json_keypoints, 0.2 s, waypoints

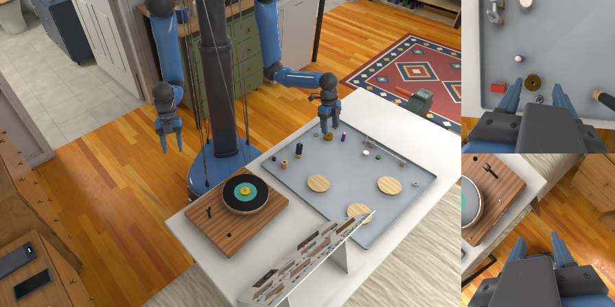R 524 -259 194, 38 -4 -92, -10 -100 0, 50. L 443 426 81, 21 11 -97, 45 -89 0, 60. Base. Camera 1448 -133 1109, -68 7 -73, 17 98 -6
{"right": {"points": [478.4, -254.5, 304.2, 527.8, -224.2, 193.5, 521.1, -293.9, 193.6]}, "left": {"points": [417.4, 412.3, 197.5, 460.7, 390.0, 80.8, 424.4, 461.1, 81.0]}, "base": [0.0, 0.0, 0.000]}

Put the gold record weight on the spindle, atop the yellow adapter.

{"right": {"points": [479.4, -255.0, 304.3, 528.6, -224.0, 193.7, 521.9, -293.6, 193.3]}, "left": {"points": [410.7, 418.7, 177.4, 455.6, 398.2, 61.0, 415.8, 467.4, 60.8]}, "base": [-0.2, 0.4, 0.001]}
